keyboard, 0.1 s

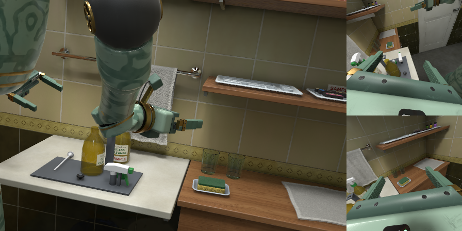R 39 200 808, 64 12 76, 76 -1 -65, 110. L -367 243 1033, 92 32 -23, -36 41 -84, 110. Base. Camera 1369, 3 24 97, 99 -13 0

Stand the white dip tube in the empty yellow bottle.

R> f9 L> f8 w1
